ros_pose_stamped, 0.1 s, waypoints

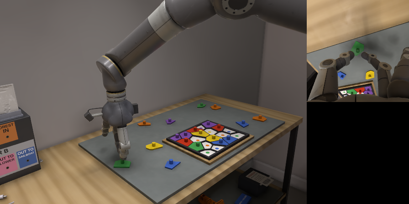R 690 255 66, 0 0 -100, 84 -54 0, 20, tips 0 -23 175, 30 125 157, 0 20 178, -30 124 157. Base. Camera 136 787 487, 58 -75 -32, -80 -60 -4
pose: {position: {x: 0.6900, y: 0.2554, z: 0.0664}, orientation: {x: 0.876, y: 0.482, z: 0.000, w: 0.001}}
gripper: {position: 0.0197}
thumb: {thumb_x: 0.0000, thumb_y: -0.0227, thumb_z: 0.1755}
index: {index_x: 0.0303, index_y: 0.1245, index_z: 0.1571}
middle: {middle_x: 0.0000, middle_y: 0.0202, middle_z: 0.1782}
ring: {ring_x: -0.0303, ring_y: 0.1243, ring_z: 0.1569}
base: {forward: 0.0000, left: 0.0000, turn_left: 0.000}

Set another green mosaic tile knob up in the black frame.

pose: {position: {x: 0.6908, y: 0.2551, z: 0.0481}, orientation: {x: 0.876, y: 0.482, z: 0.001, w: 0.001}}
gripper: {position: 0.0195}
thumb: {thumb_x: 0.0000, thumb_y: -0.0232, thumb_z: 0.1754}
index: {index_x: 0.0303, index_y: 0.1255, index_z: 0.1567}
middle: {middle_x: 0.0000, middle_y: 0.0197, middle_z: 0.1782}
ring: {ring_x: -0.0303, ring_y: 0.1243, ring_z: 0.1568}
base: {forward: 0.0003, left: 0.0000, turn_left: 0.001}
